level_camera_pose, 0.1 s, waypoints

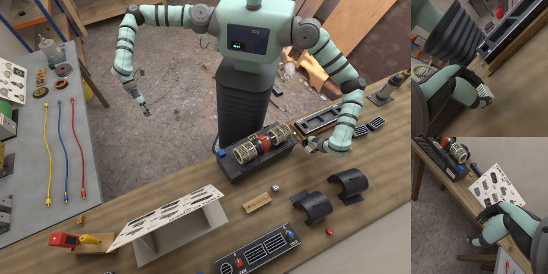R -351 752 657, 0 100 0, 49 0 -87, 39, tips 13 13 104, 17 65 106, 3 65 106. L 439 937 510, 0 100 0, 46 0 -89, 29, tips 12 -18 104, 17 -59 105, 3 -59 105. Base. Camera 992, -7 84 54, 100 8 0
R412688414500600500549500413039t500500500i500500500m500500500 L610734378500600500546500411029t500500500i500500500m500500500 B500500500

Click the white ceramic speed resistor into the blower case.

R412688414500600500549500413040i500501500 L607727378500600500555500416015t501479495i500514496m500507498
